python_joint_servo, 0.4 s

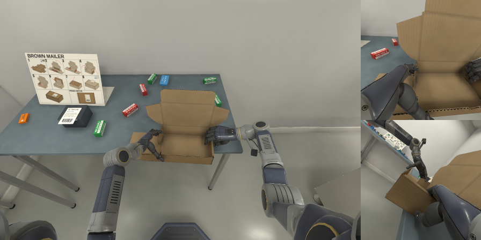R joints 28 35 -22 44 80 -92 -107, 507 -147 29, 7 51 -86, 6 86 51, 16, tips 16 34 123, 21 70 125, 4 59 124, -12 63 121, -27 79 109. L joints 6 -2 -5 98 34 -52 12, 479 87 63, 11 -65 -75, -99 -16 -1, 96, tips 14 25 116, 23 -117 118, 1 -120 117, -12 -119 114, -28 -116 93. Torso joints 634. Base. Head 0 50. Camera 104 1 691, 64 0 -76, 0 -100 0
right.servo_j([0.494, 0.607, -0.390, 0.764, 1.392, -1.601, -1.859])
right.gripper.move(0.016)
right.move_thumb(0.016, 0.034, 0.123)
right.move_index(0.021, 0.070, 0.125)
right.move_middle(0.004, 0.059, 0.124)
right.move_ring(-0.012, 0.063, 0.121)
right.move_little(-0.027, 0.079, 0.109)
left.servo_j([0.105, -0.042, -0.084, 1.716, 0.585, -0.916, 0.206])
left.gripper.move(0.096)
left.move_thumb(0.014, 0.025, 0.116)
left.move_index(0.023, -0.117, 0.118)
left.move_middle(0.001, -0.120, 0.117)
left.move_ring(-0.012, -0.119, 0.114)
left.move_little(-0.028, -0.116, 0.093)
torso.move(0.634)
base.move(0.000, 0.000, 0.000)
head.move(0.001, 0.872)

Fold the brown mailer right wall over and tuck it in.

right.servo_j([0.490, 0.600, -0.403, 0.753, 1.355, -1.572, -1.850])
right.move_thumb(0.016, 0.033, 0.123)
right.move_index(0.021, 0.071, 0.125)
right.move_middle(0.004, 0.060, 0.124)
right.move_ring(-0.012, 0.064, 0.121)
right.move_little(-0.027, 0.080, 0.109)
left.servo_j([0.106, -0.032, -0.083, 1.701, 0.597, -0.938, 0.212])
left.move_thumb(0.014, 0.024, 0.116)
left.move_index(0.000, -0.125, 0.108)
left.move_middle(0.017, -0.089, 0.121)
left.move_ring(-0.012, -0.119, 0.113)
torso.move(0.632)
